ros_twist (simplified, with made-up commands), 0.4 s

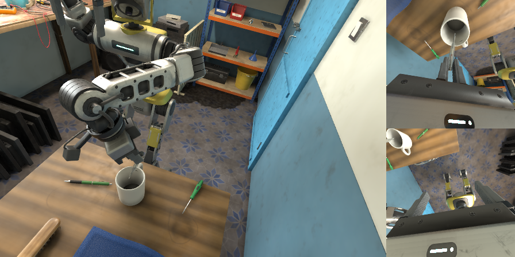R 341 16 392, 0 0 -100, 0 -100 0, 110. L 524 272 181, -29 29 -91, -70 -71 0, 11. Camera 808 440 593, -73 -11 -67, -29 94 16

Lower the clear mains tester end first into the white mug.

right_twist: {linear: {x: 0.000, y: 0.000, z: 0.000}, angular: {x: 0.00, y: 0.00, z: 0.00}}
right_gripper: {position: 0.110}
left_twist: {linear: {x: 0.022, y: -0.025, z: -0.167}, angular: {x: 0.00, y: 0.00, z: -0.02}}
left_gripper: {position: 0.000}
